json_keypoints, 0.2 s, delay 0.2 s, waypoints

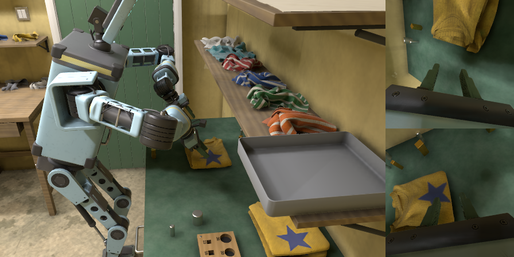R 485 -173 904, 61 8 -79, 0 -100 -10, 41. L 441 112 921, 56 0 -83, -82 6 -56, 45. Base. Camera 314 -1265 1600, 9 88 -47, 99 -11 0
{"right": {"points": [411.6, -182.0, 998.6, 484.8, -142.5, 906.9, 484.8, -203.2, 901.0]}, "left": {"points": [373.9, 112.9, 1020.4, 414.6, 114.3, 902.9, 468.2, 110.5, 939.5]}, "base": [0.0, 0.0, 0.000]}

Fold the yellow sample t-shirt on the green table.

{"right": {"points": [410.3, -180.4, 995.5, 484.6, -140.5, 904.9, 484.7, -201.2, 898.8]}, "left": {"points": [373.8, 110.2, 1019.6, 415.7, 105.4, 902.7, 468.9, 111.6, 939.6]}, "base": [0.0, -0.2, 0.000]}
